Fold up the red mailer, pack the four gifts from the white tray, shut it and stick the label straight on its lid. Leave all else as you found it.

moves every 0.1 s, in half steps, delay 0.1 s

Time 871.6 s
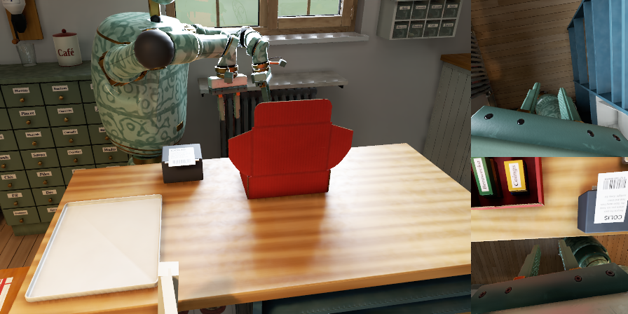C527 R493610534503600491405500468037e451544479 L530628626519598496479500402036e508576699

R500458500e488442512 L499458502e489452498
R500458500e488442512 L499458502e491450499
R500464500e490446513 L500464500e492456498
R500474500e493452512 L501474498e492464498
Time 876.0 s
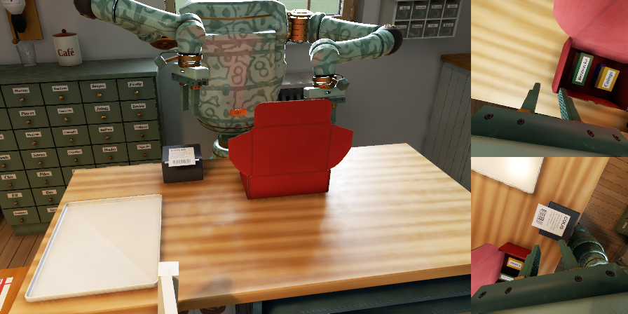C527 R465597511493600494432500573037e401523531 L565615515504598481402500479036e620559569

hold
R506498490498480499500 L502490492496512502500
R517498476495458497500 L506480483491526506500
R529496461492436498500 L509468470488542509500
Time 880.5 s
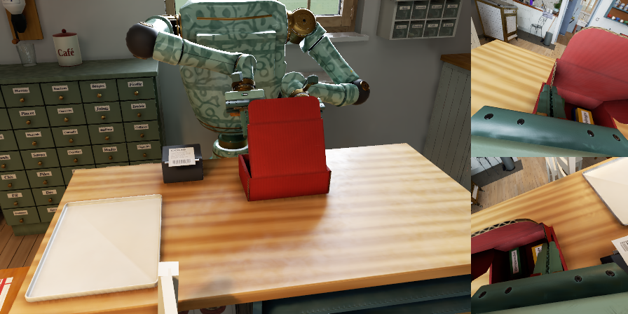C527 R506612497507569428400505496002e438548516 L557614504523533409404495474002e606608588

R499522516479500496522e512560500 L496518514479502496500
R500512507489500498500e506536501 L496508507489502498500
Re500514500
hold
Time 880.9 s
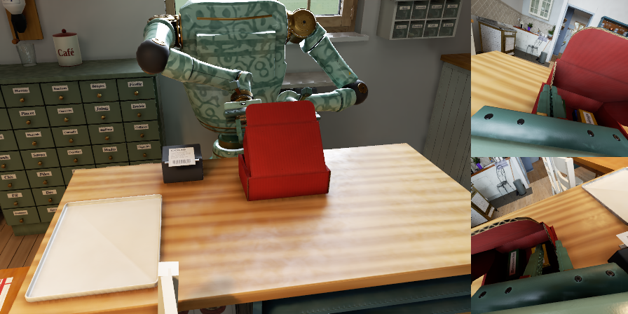C527 R506617501508553416400508495024e442558516 L556618507523514404403493475002e607610593

R499498502
R495492511e487518502
R491484525e474554505
R469474523501488506500e440538503
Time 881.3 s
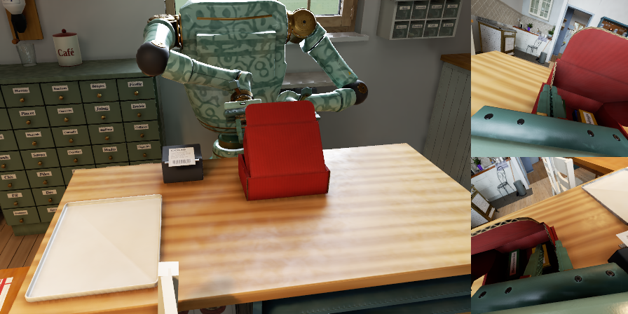C527 R506616502509554416400508495024e439564517 L556618507523515404403492476002e607609593

R442466511503468514505e398478501
R435460495508450521500e366428511
R444456484510436530506e347406530
R468452476511428532500e366406546
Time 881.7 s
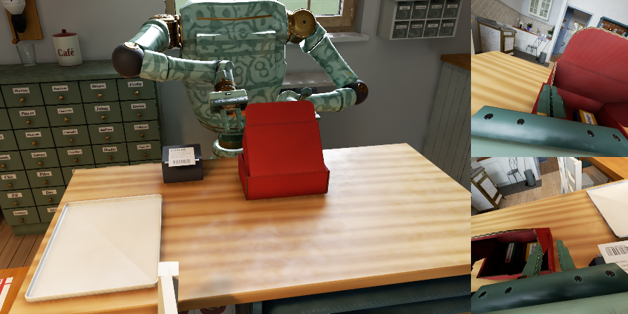C527 R496609504521558422404499473029e420558517 L556618507523515404403493476002e607610593

R492448474511428532500e410408548
R511450474512430531508e454404540 Le500500500
R523456479513432529500e492408528
R529458480511434528500e517428515
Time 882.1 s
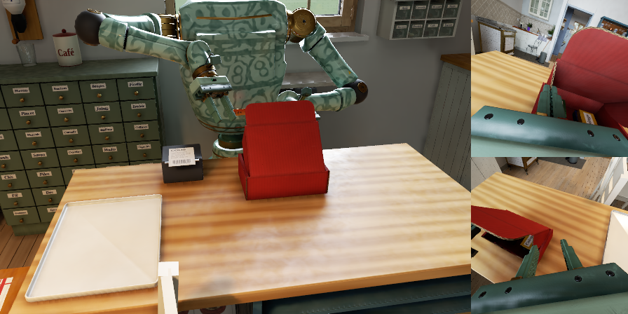C527 R492599498542572445434483427043e400537527 L556618507523515404403493476002e607609593

R545462483510434530509e545452495
R574468487511428532500e582474473
R597476499511434528505
R606486511509450520500
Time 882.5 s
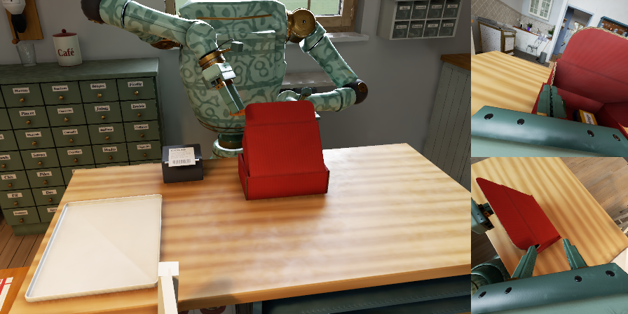C527 R503590494545586475483481403052e410525526 L556618507523515404403493476002e607609593

R609494518506468513503
R608500522503484507500
R598500520501492503500
R570500515499496502500e568500504
